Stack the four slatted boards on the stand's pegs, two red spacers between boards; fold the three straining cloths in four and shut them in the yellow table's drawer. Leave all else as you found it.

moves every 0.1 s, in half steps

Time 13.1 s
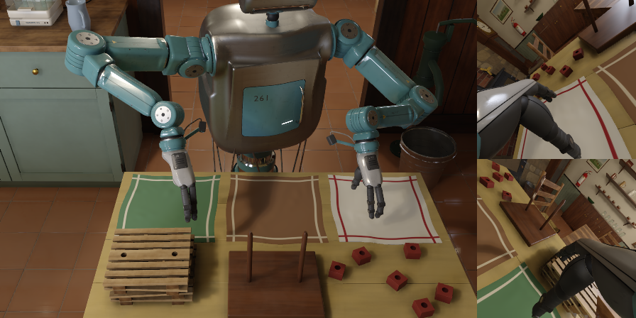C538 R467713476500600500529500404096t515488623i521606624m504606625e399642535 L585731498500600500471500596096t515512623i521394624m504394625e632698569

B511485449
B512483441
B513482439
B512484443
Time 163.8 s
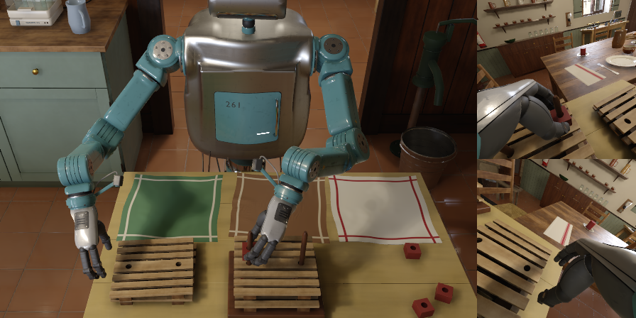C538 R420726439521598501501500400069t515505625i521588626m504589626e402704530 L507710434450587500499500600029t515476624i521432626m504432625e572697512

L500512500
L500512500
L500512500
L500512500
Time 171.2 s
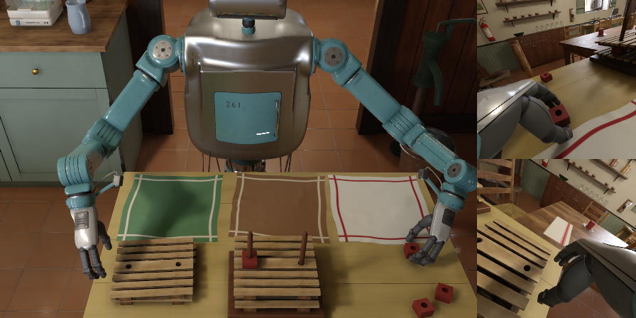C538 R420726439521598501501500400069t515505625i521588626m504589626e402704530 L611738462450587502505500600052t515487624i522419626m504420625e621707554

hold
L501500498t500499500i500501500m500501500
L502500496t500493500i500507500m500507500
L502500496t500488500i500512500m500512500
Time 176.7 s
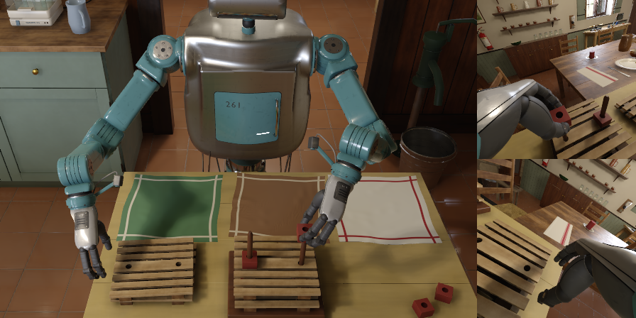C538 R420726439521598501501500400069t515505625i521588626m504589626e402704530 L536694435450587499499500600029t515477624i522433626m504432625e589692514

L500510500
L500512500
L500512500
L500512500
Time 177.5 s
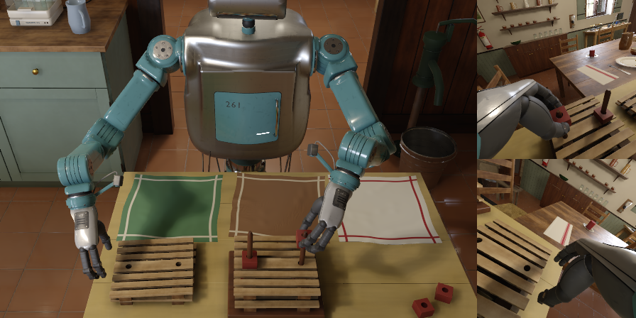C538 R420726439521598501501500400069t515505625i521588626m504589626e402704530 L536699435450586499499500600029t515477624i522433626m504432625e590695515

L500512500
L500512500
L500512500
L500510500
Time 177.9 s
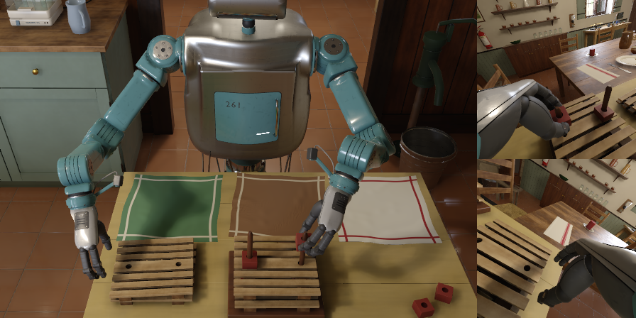C538 R420726439521598501501500400069t515505625i521588626m504589626e402704530 L536702435450587499499500600029t515477624i522433626m504432625e590696516

L500510500
L500512500
L500512500
L500512500
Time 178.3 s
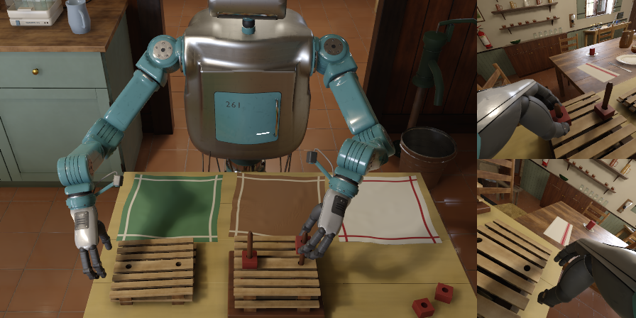C538 R420726439521598501501500400069t515505625i521588626m504589626e402704530 L536704435450587499499501600029t515477624i522433626m504432625e590698517

L500512500
L500512500
L500510500
L500510500
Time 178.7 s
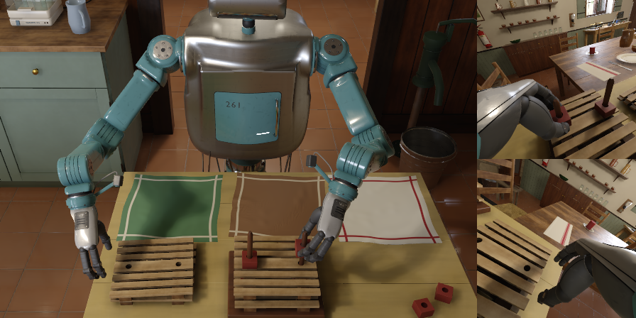C538 R420726439521598501501500400069t515505625i521588626m504589626e402704530 L536707435450587499499500600029t515477624i522433626m504432625e590699518

L500510500
L499512502
L499512502
L500512500
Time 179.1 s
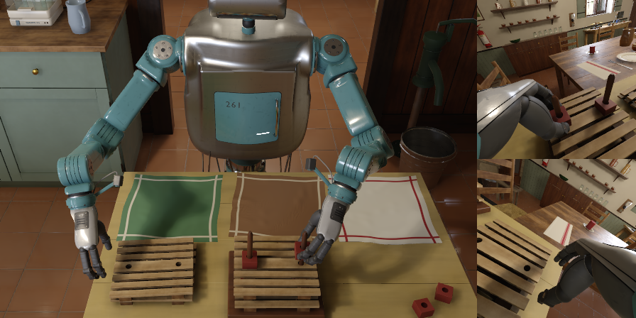C538 R420726439521598501501500400069t515505625i521588626m504589626e402704530 L536709435450587499499500600029t515476624i522433626m504432625e590700518

L500512500
L500510500
L500510500
L500512500
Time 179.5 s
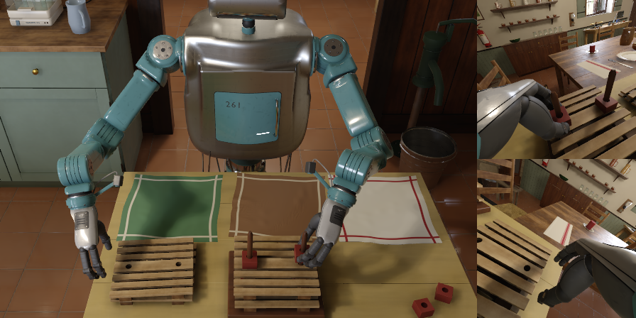C538 R420726439521598501501500400069t515505625i521588626m504589626e402704530 L536712435450586499499500600029t515476624i522433626m504432625e590701519

L500512500
L500512500
L500512500
L500510500
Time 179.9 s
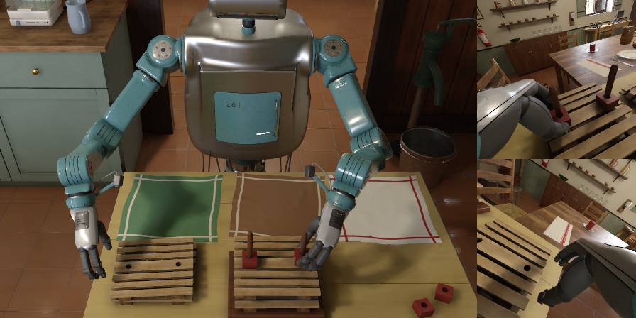C538 R420726439521598501501500400069t515505625i521588626m504589626e402704530 L536714435450587499499500600029t515476624i522433626m504432625e590702520

L500510500
L500512500
L500512500
L500510500
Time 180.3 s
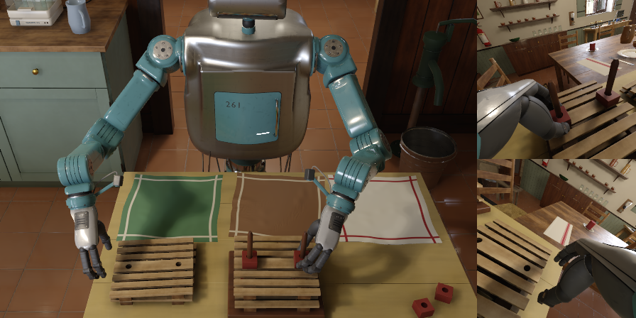C538 R420726439521598501501500400069t515505625i521588626m504589626e402704530 L536717435450587499499500600029t515476624i522433626m504432625e590703520

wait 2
Lt501488498
Lt500495499i500504499m500502499
Lt500501500i500499500m500499500
hold
Lt500501500i500498500m500498500
Lt500502500i500498500m500498500
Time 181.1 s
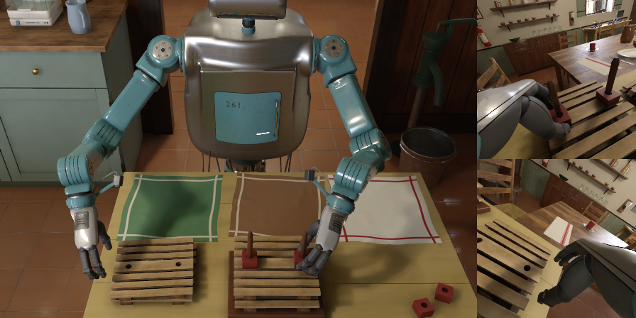C538 R420726439521598501501500400069t515505625i521588626m504589626e402704530 L536717435450587499499500600032t515478624i522431626m504431625e590704521

Lt500504500i500496500m500495500
Lt500509500i500489499m500488500
Lm500486500
Lt500505500m500488500
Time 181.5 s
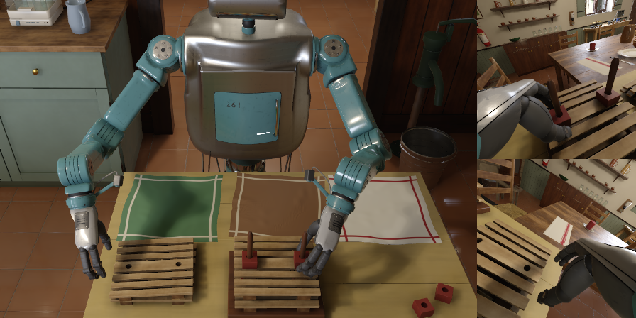C538 R420726439521598501501500400069t515505625i521588626m504589626e402704530 L536717435450587499499500600049t515486624i522422625m504421625e590704521

Li499498500m500492500
Lm500496500
Lm500499500
Lm500504500
Lm500505500
Lm500505500
Lm500505500
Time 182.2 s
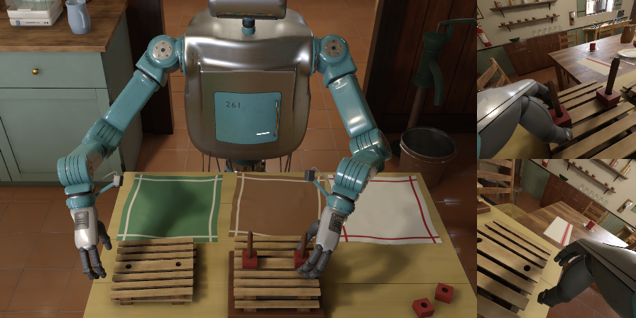C538 R420726439521598501501500400069t515505625i521588626m504589626e402704530 L536717435450587499499500600055t515487624i521419625m504416625e590704521

Lm500505500
Lm500506500
hold
L499488502m500507499
L501470503i500499500m500506499
L502446501m500501500
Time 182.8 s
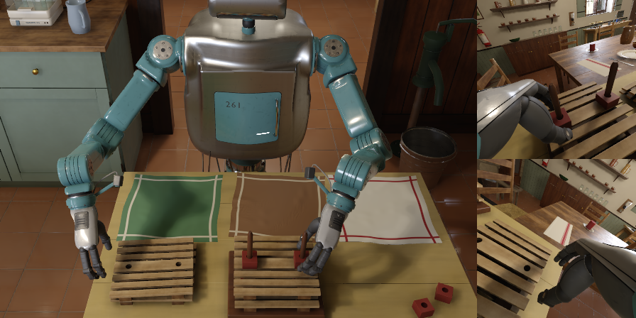C538 R420726439521598501501500400069t515505625i521588626m504589626e402704530 L536714435450586499499500600052t515487624i521419625m504422625e590703520

L502424501m500497500
R499500502 L500412504t500504500i500496500m500493500
L500410506t500501500i500499500m500497500
L494428508502498496500t500505500i500496500m500494500
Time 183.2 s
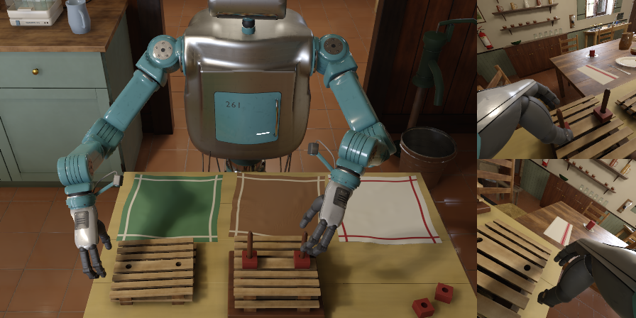C538 R420726439521598501501500400069t515505625i521588626m504589626e402705530 L537696435450586499499501600057t515489624i521417625m504417625e590694515

R500502500 L486452507502498494500t501501500i500499500m500499500
L461468505502494486500t501504500i500496500m500496500
L434476503503490477500t500501500i500499500m500499500
L410478504503488471500t500504500i500497500m500496500
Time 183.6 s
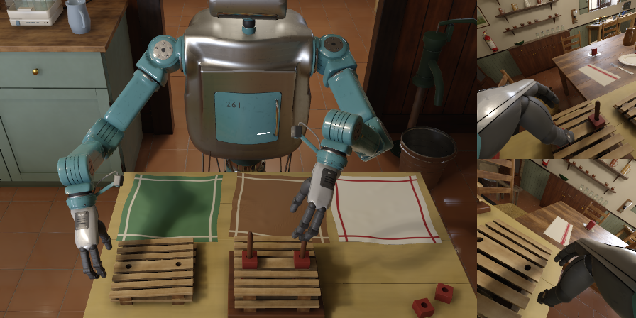C538 R420726439521598501501500400069t515505625i521588626m504589626e402705530 L529688437459591498494499600063t515492624i521414625m504414625e583687510

L394482504504486469500t500501500i500499500m500499500e419430465
L393488503503488473500t500503500i500498500m500498500e416430474
L401492504502492479500e411446485
L404502506500496489500e418464494
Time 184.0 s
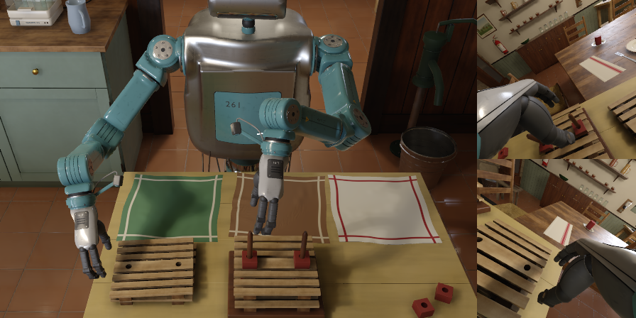C538 R420726439521598501501500400069t515505625i521588626m504589626e402705530 L510686437477597498486499599067t515494624i521412625m504412625e564673504

L406512507i500499500e435466499
R499500502 L407522509e447464502
L411532511e449464503
L422542511e455476505
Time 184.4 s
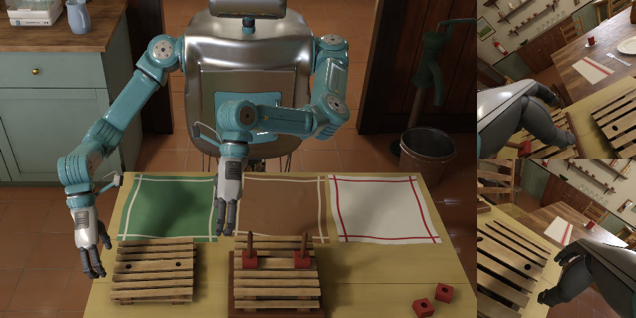C538 R420726439521598501501500400069t515505625i521588626m504589626e402705530 L487690440480598498484499599069t515495624i521411625m504412625e551666504

L440546510e465488507
L464550509e483498504
L483554510e501502498
R500502500 L492566508e508508497
